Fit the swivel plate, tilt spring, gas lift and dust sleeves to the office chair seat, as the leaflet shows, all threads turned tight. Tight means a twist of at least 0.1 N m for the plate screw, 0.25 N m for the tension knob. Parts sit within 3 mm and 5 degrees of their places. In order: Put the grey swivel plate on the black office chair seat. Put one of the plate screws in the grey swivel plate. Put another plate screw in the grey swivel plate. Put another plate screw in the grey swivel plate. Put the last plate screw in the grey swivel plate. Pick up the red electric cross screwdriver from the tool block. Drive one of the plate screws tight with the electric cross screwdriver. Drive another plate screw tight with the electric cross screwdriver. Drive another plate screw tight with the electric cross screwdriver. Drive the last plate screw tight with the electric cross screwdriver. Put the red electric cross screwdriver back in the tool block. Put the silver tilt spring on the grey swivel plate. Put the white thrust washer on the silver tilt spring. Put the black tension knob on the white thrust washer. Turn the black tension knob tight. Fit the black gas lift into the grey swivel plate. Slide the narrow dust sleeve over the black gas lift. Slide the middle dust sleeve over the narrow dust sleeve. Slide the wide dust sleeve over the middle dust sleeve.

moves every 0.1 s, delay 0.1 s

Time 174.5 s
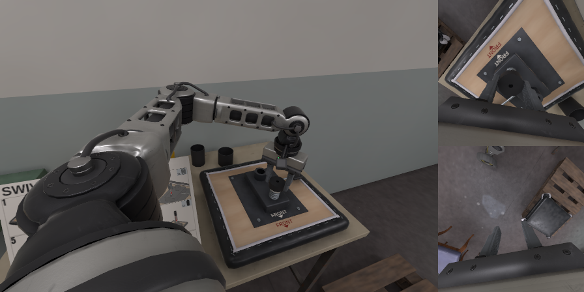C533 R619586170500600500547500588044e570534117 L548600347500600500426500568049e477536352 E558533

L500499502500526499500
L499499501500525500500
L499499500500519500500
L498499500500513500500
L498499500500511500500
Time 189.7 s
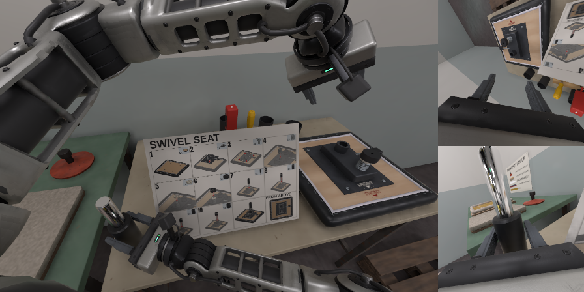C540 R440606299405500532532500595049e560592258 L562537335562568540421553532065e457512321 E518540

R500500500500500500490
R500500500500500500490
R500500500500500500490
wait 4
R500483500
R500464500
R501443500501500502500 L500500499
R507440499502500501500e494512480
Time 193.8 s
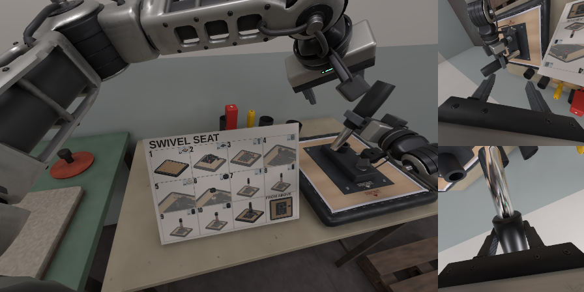C540 R610567369498507600402478500050e615568240 L562537335562568540421553532065e457512320 E518540

R528500526505506483500
R515507513503503491500
R505506505
R501499501501500499500
hold
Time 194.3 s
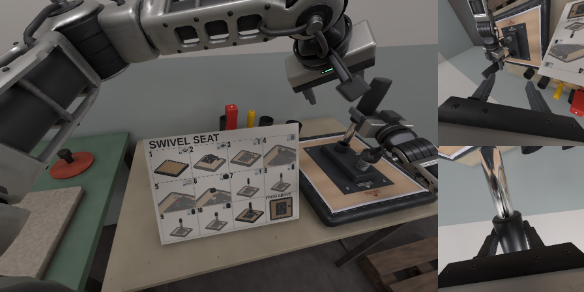C540 R621570379506501600400500506050e610567252 L562537335562568540421553532065e457512320 E518540

R500497499
hold
hold
hold
R499496499
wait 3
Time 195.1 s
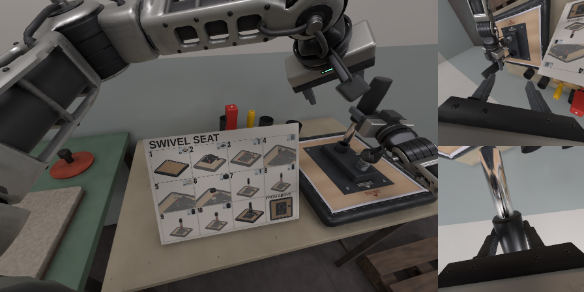C540 R621569378506501600400500506050e610566252 L562537335562568540421553532065e457512320 E518540

R500499500
R500501500501500500500
R500502500502500500500
R501503500
R500503500
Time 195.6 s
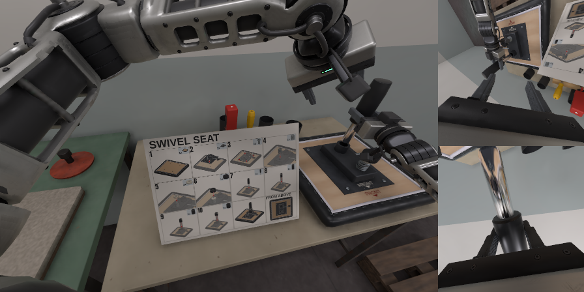C540 R621571379506499600400500506050e609567252 L562537335562568540421553532065e457512320 E518540

R499503500
R499503500
R500503500
R500503500
R500503499
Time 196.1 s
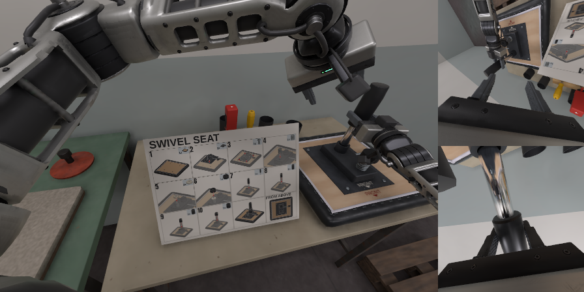C540 R621574379506499600400500506050e608569253 L562537335562568540421553532065e457512320 E518540

R500504499501501499500
R501504500
R501504500
R501502500
R500503500
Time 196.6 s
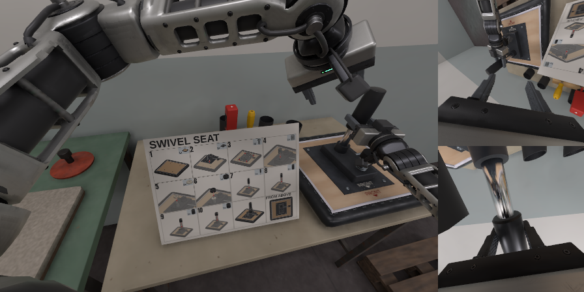C540 R621577379507499600400500507050e606571253 L562537335562568540421553532065e457512320 E518540

R500503500
R500503499
R501503499
R500503500
R500504500
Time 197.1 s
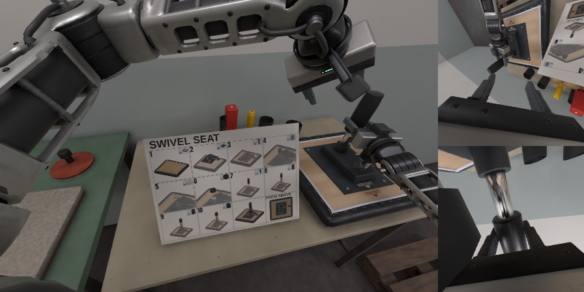C540 R621580379507499600400499507050e605572253 L562537335562568540421553532065e457512320 E518540

R500502500
R500500500
hold
hold
R500499500
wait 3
R500500500500500500525
hold
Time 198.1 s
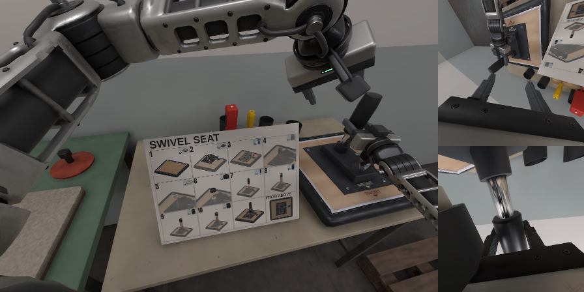C540 R621581379507499600400500507050e605572253 L562537335562568540421553532065e457512320 E518540

hold
hold
hold
hold
hold
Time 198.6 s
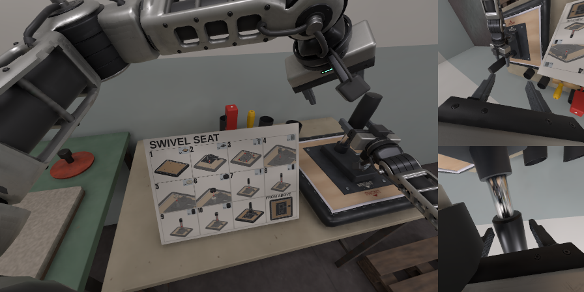C540 R621581379507499600400500507075e605572254 L562537335562568540421553532065e457512321 E518540

hold
hold
R500501500
hold
R500501501
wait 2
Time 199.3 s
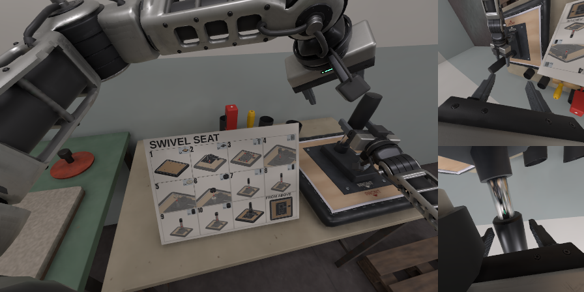C540 R621581379507499600400500507075e604572254 L562537335562568540421553532065e457512321 E518540

R500500498
R500501487
R500502476
R499501472
R499497473
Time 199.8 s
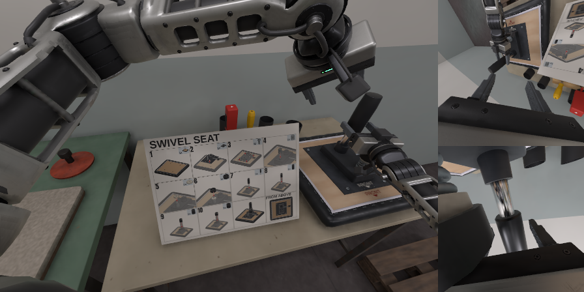C540 R621582374507499600400500507075e606575248 L562537335562568540421553532065e457512321 E518540

R506481478
R513463483
R516451484
R517448483
R518447483
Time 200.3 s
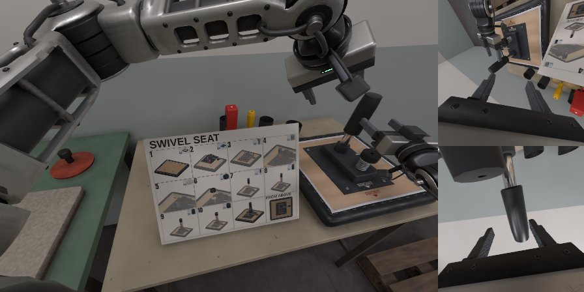C540 R625568362507499600400500507075e615572235 L562537335562568540421553532065e457512321 E518540

R519447483
R518448483
R517450484500499500500
R514460487
R511472490
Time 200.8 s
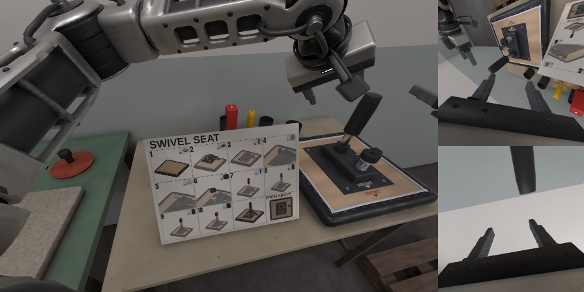C540 R635539353506499600400500506075e627547226 L562537335562568540421553532065e457512321 E518540

R505486495
hold
hold
hold
B500500501
B500500506
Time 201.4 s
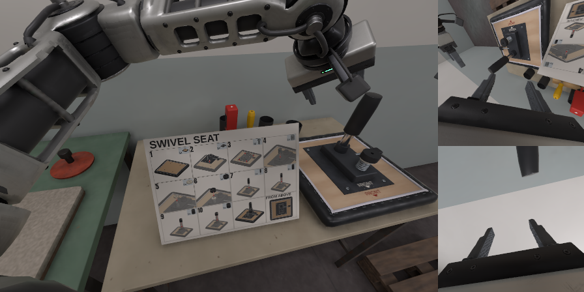C540 R638531350506499600400500506075e629539223 L562537335562568540421553532065e457512321 E518540

B500500512
B499500518
B499500524
R499500500 B499500530
B499500536
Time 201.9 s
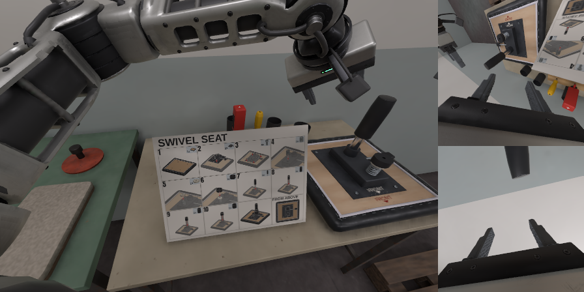C540 R638531350506499600400500506075e629539223 L562537335562568540421553532065e457512321 E518540

R499500501 L499500501 B499500542
B499500547
B499500552
B498500557
B498500561
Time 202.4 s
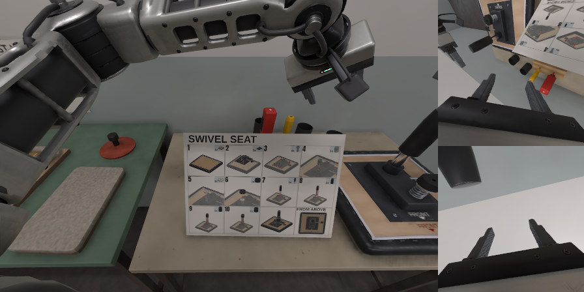C540 R637532350506499600400500506075e629539223 L561537335562568540421553532065e457512321 E518540

B498500565
R500500501 B498500569
R499500501 B498500573
L499500500 B498499576
B498499578
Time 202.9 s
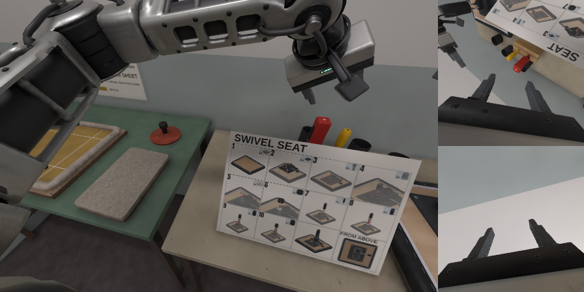C540 R637532350506499600400500506075e629539224 L561537335562568540421553532065e457512321 E518540

B498500580
B498500581
B498500582
B498500583
B498500584
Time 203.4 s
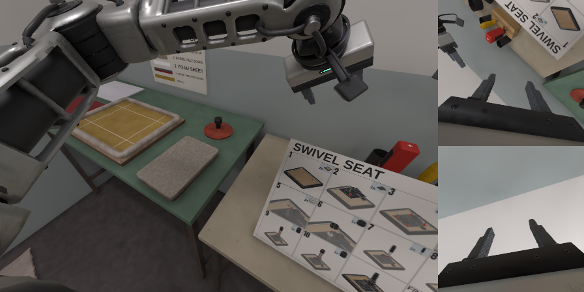C540 R637532350506499600400500506075e629540224 L561537335562568540421553532065e456512321 E518540

B498500584
B498500583
B497500582
B497500580
B498500578
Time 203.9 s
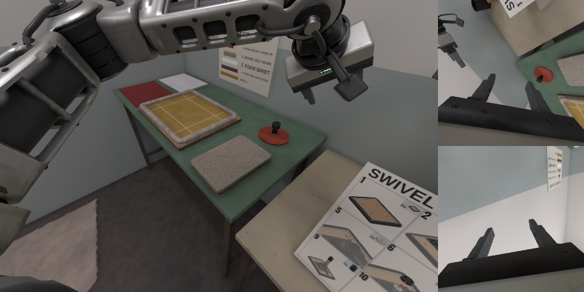C540 R637532350506499600400500506075e629540224 L561537335562568540421553532065e456512321 E518540

B498499576
B498499573
B498500569
B499500565
B499500561
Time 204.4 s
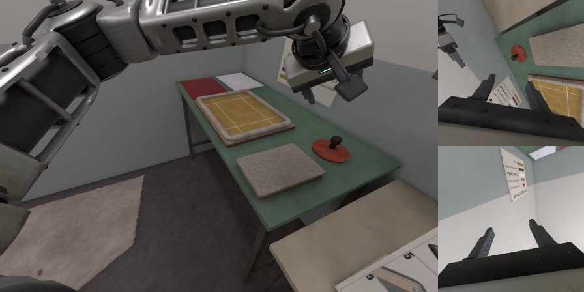C540 R637532350506499600400500506075e629540224 L561537335562568540421553532065e456512321 E518540

L501500500 B498500557
R501500499 B498500553
B499500547
B499500542
B499500536
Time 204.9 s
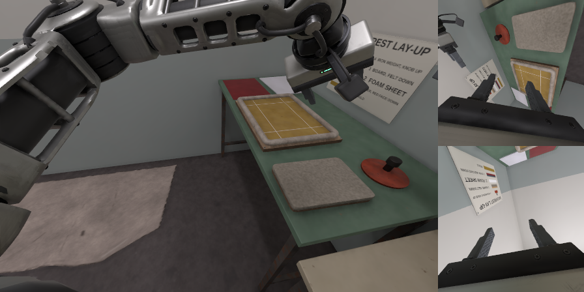C540 R637531350506499600400500506075e629539224 L561537335562568540421553532065e457512321 E518540

R500499499 B499500531
L501500499 B499500525
B500500519
R501501499 B500500512
R501501499 L501500500 B500500506
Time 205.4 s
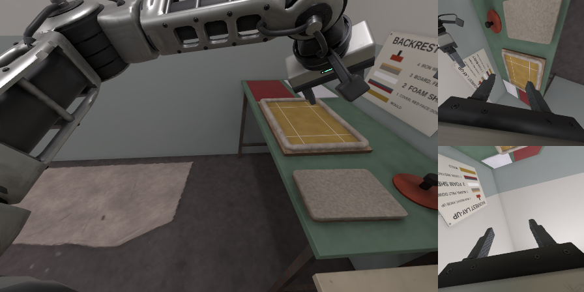C540 R638531350506499600400500506075e629539224 L562537335562568540421553532065e457512321 E518540

B505500506
B518500515
L500501502500500500500 B531501525
L499502504 B537501530
R499501502 L499501502 B531501525
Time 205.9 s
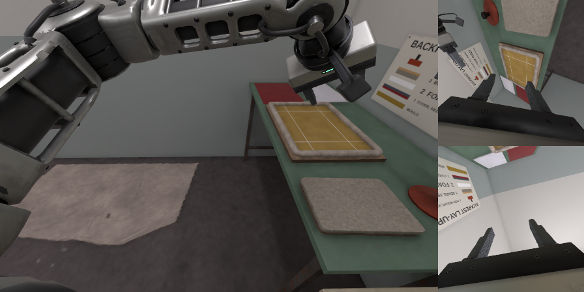C540 R638531350506499600400500506075e629539224 L562537335562568540421552533065e457512321 E518540

B515500512
R501498496
hold
hold
hold
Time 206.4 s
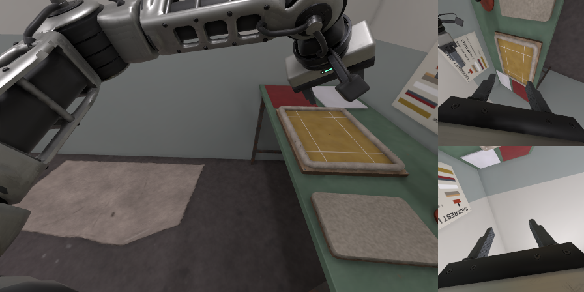C540 R638531350506499600400500506075e629539224 L562537335562568540421553533065e457512321 E518540

hold
hold
hold
hold
E495500
E479498
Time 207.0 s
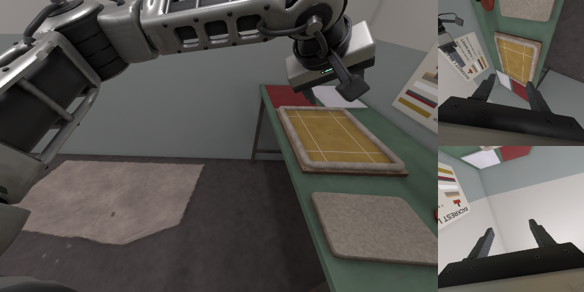C540 R638531350506499600400500506075e629539223 L562537335562568540421553533065e457512321 E518540

E454495
E424491
E396488
E371485
E353483
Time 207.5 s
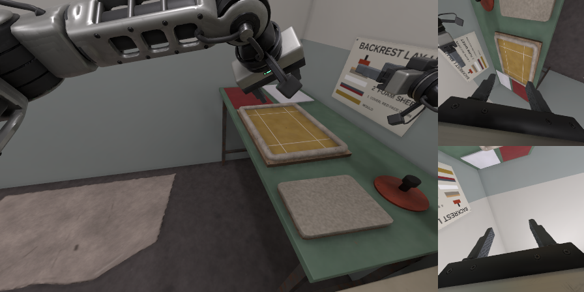C539 R599532383478499598402500478075e626540259 L530538347548568556415553509065e433512304 E502539

E341482
E337481
E341482
E353483
E371485
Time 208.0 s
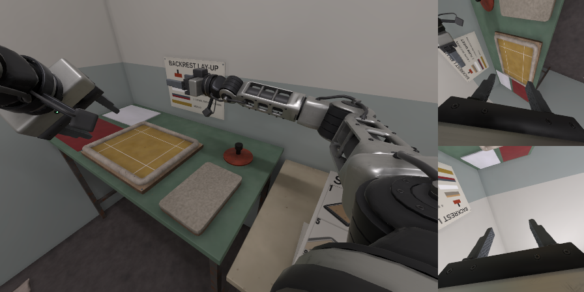C533 R451534402412499548452500412075e562542341 L432540327490568573437553443065e400515226 E453533

E395488
E424491
E456495
hold
hold
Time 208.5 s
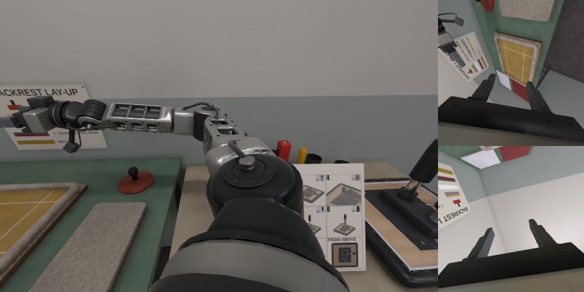C529 R367536350400499495505500400075e494543355 L390541276453568557476553418065e416516173 E422529

hold
hold
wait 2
R516507508496505496504
R533515517492511492500
R545519524489515490500
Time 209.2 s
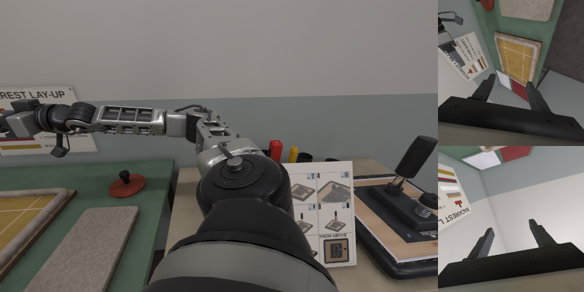C529 R367537347400501495505497400076e494545355 L389541273452568556478553418065e418516171 E420529

R550520525488517490500
R553521526487518489500
R555522526487518488500
R555523526487518488500
R555525526486518488500e540466492
